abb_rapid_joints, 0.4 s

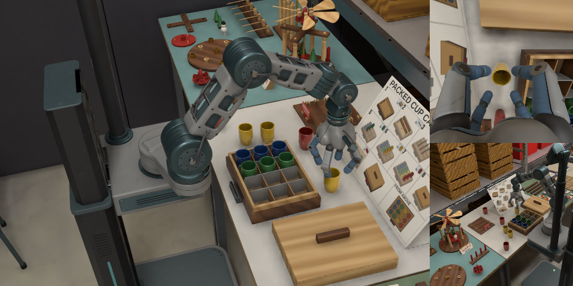R joints 72 -76 32 94 0 54 -133, 532 -135 103, 0 0 -100, -72 69 1, 64, tips 0 -42 157, 41 0 157, 0 42 158, -41 0 158. Torso joints 590. Base. Camera -5 -1197 1142, 14 77 -63, 97 -24 -7
MoveAbsJ [72.4,-75.5,32.3,93.7,-0.2,54.3,-132.9], vmax, fine, tool0;
g_MoveTo 64.2;
Set_thumb [0.0,-41.6,157.4];
Set_index [40.9,0.0,157.3];
Set_middle [0.0,41.6,157.7];
Set_ring [-41.5,0.0,157.6];
Set_torso [589.7];
Set_base [0.0,0.0,0.0];

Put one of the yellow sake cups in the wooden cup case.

MoveAbsJ [72.6,-76.0,35.5,95.5,0.0,48.6,-132.8], vmax, fine, tool0;
g_MoveTo 48.5;
Set_thumb [0.0,-33.1,157.4];
Set_index [32.9,0.0,157.3];
Set_middle [0.0,31.8,157.7];
Set_ring [-33.5,0.0,157.6];
Set_base [0.1,0.0,0.0];
